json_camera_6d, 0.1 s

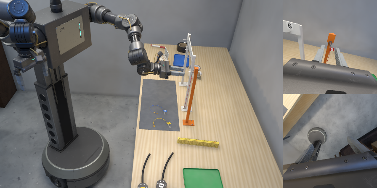R -438 -58 1084, -3 79 61, -50 52 -70, 110. L 219 -121 1434, 99 12 7, -2 61 -79, 34. Base. Camera 1157, 3 -79 -61
{"right": {"position": [-0.438, -0.058, 1.084], "rotation": [0.868, 0.327, -0.374, -0.496, 0.521, -0.695], "gripper": 0.110}, "left": {"position": [0.219, -0.121, 1.434], "rotation": [0.142, -0.781, -0.608, -0.017, 0.612, -0.791], "gripper": 0.034}, "base": [0.000, 0.000, 0.000]}

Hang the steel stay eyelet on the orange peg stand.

{"right": {"position": [-0.438, -0.057, 1.083], "rotation": [0.868, 0.327, -0.374, -0.496, 0.521, -0.695], "gripper": 0.110}, "left": {"position": [0.188, -0.125, 1.431], "rotation": [0.139, -0.781, -0.609, -0.010, 0.614, -0.790], "gripper": 0.034}, "base": [0.000, 0.000, 0.000]}
